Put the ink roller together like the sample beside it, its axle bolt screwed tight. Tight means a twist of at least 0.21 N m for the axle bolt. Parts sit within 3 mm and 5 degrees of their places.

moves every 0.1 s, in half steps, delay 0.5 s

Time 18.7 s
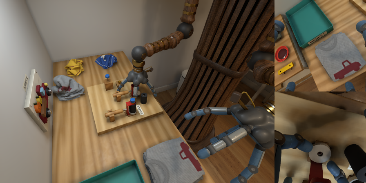C544 R504668419499600497486497401049t500465663i624499673m501534663r378500674e582592491 L561612302433573485454476586195t500610679i610500679m500390679r390500679e653592401

R519440475502490510500r497500497
R527468465503488514500i502500499
R538498453505484518500m499500500r496500497
R540522447505482522500r496500496
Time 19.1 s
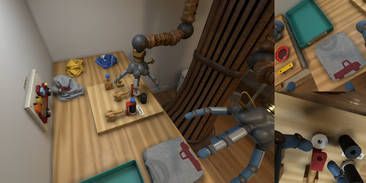C544 R504652419498600497486496401052t500465665i640500662m501535665r358500662e582592491 L562612302433573485454476586195t500610679i610500679m500390679r390500679e653592401

R536544455503484520500r497500497
R527556467501488514500r499500499
R515552483500494508500
R504540496
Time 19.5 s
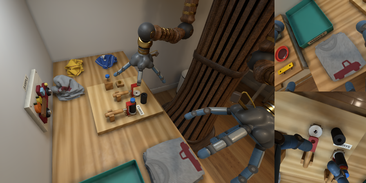C544 R508638413491600497493497400052t500464665i646500657m501536665r357500660e582592491 L561612302433573485454476586195t500610679i610500679m500390679r390500679e653592401

R502520502
R502506504
hold
hold
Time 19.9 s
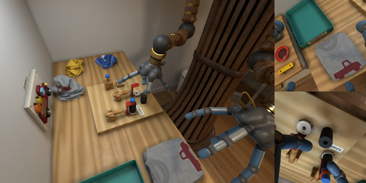C544 R515647403477597499504500400052t500464665i646500657m500536665r354500657e585592492 L562612302433573485454476586195t500610679i610500679m500390679r390500679e653592401

R500514502
R498528502
R498532502
R500528502
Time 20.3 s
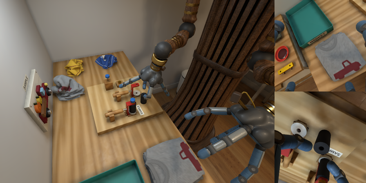C544 R515652402476597499505500400052t500464665i646500658m500536665r354500657e586592492 L561612302433573485454476586195t500610679i610500679m500390679r390500679e653592401

R500526502
R500522502
R502512502
hold
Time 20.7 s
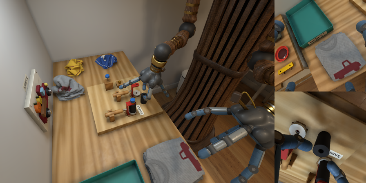C544 R515656402476597499505500400052t500464665i646500658m500536665r354500657e586592492 L562612302433573485454476586195t500610679i610500679m500390679r390500679e653592401

hold
R500498502
hold
hold
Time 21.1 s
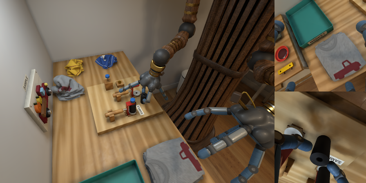C544 R515662402476597499505500400052t500464665i646500658m500536665r354500657e585592492 L562612302433573485454476586195t500610679i610500679m500390679r390500679e653592401

Rt500506498m500494498
Rt500511498m500489498
Rt500501500i499500500m500498499r501500501
Rt500501498i497500503m500496496r506500505
Rt500502496i493500506m500495495r507500506
Ri492500506m500493495r508500506
Ri491500507r508500506
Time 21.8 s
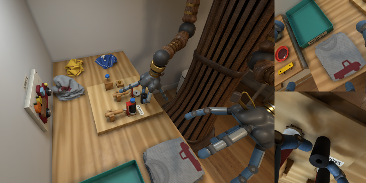C544 R515662402476597499505500400050t500465665i646500658m500535665r354500657e586592492 L562612302433573485454476586195t500610679i610500679m500390679r390500679e653592401

Rt500504499i492500506m500495498r508500506
R500490506500498502500i496500503r508500505
R502478512i498500501r508500505
R503472530500492500500m500495498r508500505
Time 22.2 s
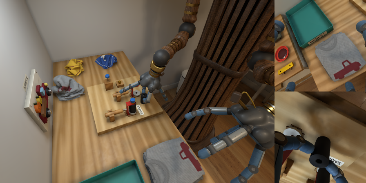C544 R515662402476597499505500400038t500470662i644500659m500528661r358500661e586592492 L562612302433573485454476586195t500610679i610500679m500390679r390500679e653592401

R500470556500482500500t500504498m500494497r508500505
R501476576500476500500i497500502r509500505e565490534
R501484584500476500500i495500503r508500504
R501496572500480500500
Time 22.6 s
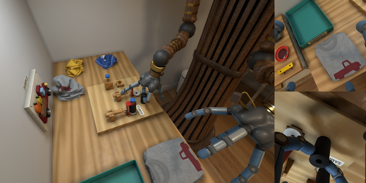C544 R515662402475597499506500400035t500472662i630500671m500526661r367500668e586592493 L562612302433573485454476586195t500610679i610500679m500390679r390500679e653592401

R502510548502486500500i498500501r505500502
R499514524502494502500i498500501
R500508508
hold
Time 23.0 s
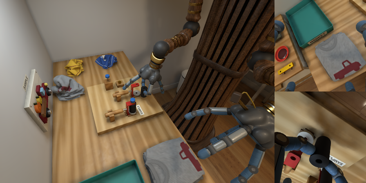C544 R515656413476597495518500402034t500473662i629500671m500526661r377500674e596591499 L562612302433573485455475586195t500610679i610500679m500390679r390500679e653592401

Ri498500501
R502498502500500500500
R492500498
R478502491i498500501
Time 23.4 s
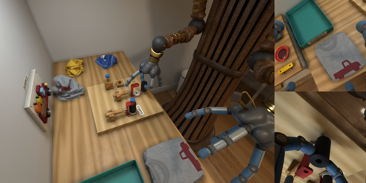C544 R515657424476597493529500404034t500473662i624500674m500526661r384500677e604589504 L562612302433573485454476586195t500610679i610500679m500390679r390500679e653592401

R469502485500500502500
R465502485
R463500485
R468498487
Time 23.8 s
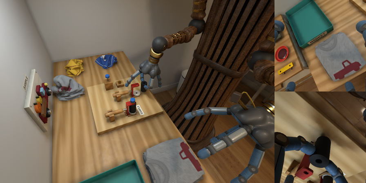C544 R515657424476597493529500404034t500473662i622500675m500526661r384500677e605589504 L562612302433573485454476586195t500610679i610500679m500390679r390500679e653592401

R478498491
R490500498
R500502502
R502500502
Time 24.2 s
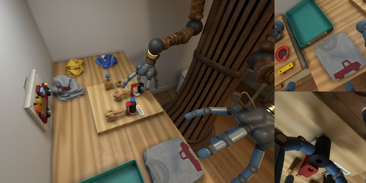C544 R509658421475597493529501404034t500473662i621500675m500526661r384500677e599590501 L561612302433573485454476586195t500610679i610500679m500390679r390500679e653592401

hold
hold
Rt500503499i499500500m500495498
Rt500501499m500498499
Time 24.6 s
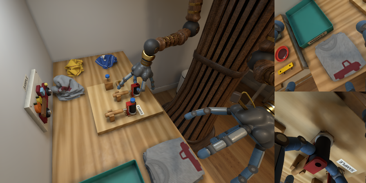C544 R503658419476597493529501404034t500473662i621500675m500526661r384500677e594591498 L561612302433573485454476586195t500610679i610500679m500390679r390500679e653592401

Rt500499500i501500500m500501500
Rt500499500i501500500
Rt500498500m500502500
Rt500497500m500503500
Rt500496500m500504500
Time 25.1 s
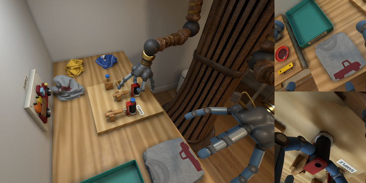C544 R503658419475597493529501404035t500472662i620500676m500527661r384500677e594591498 L562612302433573485454476586195t500610679i610500679m500390679r390500679e653592401

Ri506500497r493500497
Ri513500492m500503501r484500491
Ri513500491m500502501r483500491
Ri517500487m500502501r484500490
Ri514500489r486500490
R502496502r488500490
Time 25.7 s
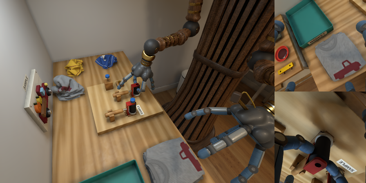C544 R504658419475597493529501404042t500469662i621500675m500530661r384500677e594591498 L562612302433573485454476586195t500610679i610500679m500390679r390500679e653592401

R502488502i505500495r491500493
R500480502
R500474502i502500498r497500498
R500470502
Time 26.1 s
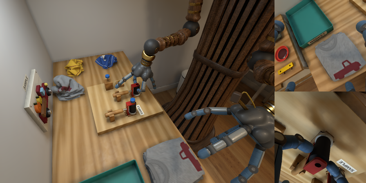C544 R504658419475597493529501404046t500467662i634500667m500533662r367500668e594591498 L562612302433573485454476586195t500610679i610500679m500390679r390500679e653592401

R498470504500502498500
R498476506
R498486504
hold
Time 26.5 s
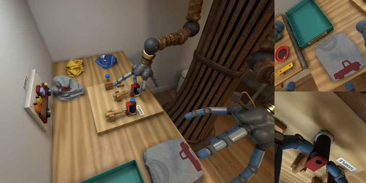C544 R504656419475597493529501404047t500467662i644500659m500533662r355500658e594591498 L562612302433573485454476586195t500610679i610500679m500390679r390500679e653592401

hold
hold
R490488510498504498500t500504501m500495501
R477480519498510494500
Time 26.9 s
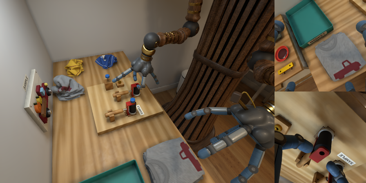C544 R503650419476597493528500404047t500467662i646500657m500533662r354500657e593591498 L562612302433573485454476586195t500610679i610500679m500390679r390500679e653592401

R461484531498516490500
R446490542501522486500t500505500m500495500
R436496550501528482500t500503499i499500501m500497498r501500501
R432502554501530482500t500503500i500500501m500497500r501500500
